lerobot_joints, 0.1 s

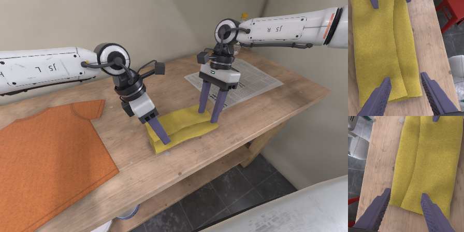R joints 110 47 -120 87 -58 82 -67, 449 -252 205, -25 20 -95, 96 17 -22, 61. L joints 99 12 -102 85 -64 66 -14, 419 -73 206, -18 -32 -93, -97 -12 22, 61. Torso joints 348. Base. Head -18 48. Camera 145 -24 595, 64 -21 -74, -31 -95 0
{"right_j1.pos": 109.5, "right_j2.pos": 47.0, "right_j3.pos": -119.6, "right_j4.pos": 87.5, "right_j5.pos": -57.6, "right_j6.pos": 82.0, "right_j7.pos": -66.9, "right_grip.pos": 48, "left_j1.pos": 98.7, "left_j2.pos": 11.6, "left_j3.pos": -102.3, "left_j4.pos": 85.4, "left_j5.pos": -63.8, "left_j6.pos": 66.4, "left_j7.pos": -13.7, "left_grip.pos": 47, "t1.pos": 348.2, "forward.pos": 0.0, "left.pos": 0.0, "turn_left.pos": 0.0, "pan.pos": -18.0, "tilt.pos": 48.0}

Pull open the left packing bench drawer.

{"right_j1.pos": 111.3, "right_j2.pos": 48.1, "right_j3.pos": -121.5, "right_j4.pos": 90.1, "right_j5.pos": -57.1, "right_j6.pos": 81.0, "right_j7.pos": -66.3, "right_grip.pos": 48, "left_j1.pos": 99.0, "left_j2.pos": 11.9, "left_j3.pos": -102.5, "left_j4.pos": 87.6, "left_j5.pos": -64.2, "left_j6.pos": 65.6, "left_j7.pos": -12.0, "left_grip.pos": 47, "t1.pos": 348.1, "forward.pos": 0.0, "left.pos": 0.0, "turn_left.pos": 0.0, "pan.pos": -18.0, "tilt.pos": 48.0}
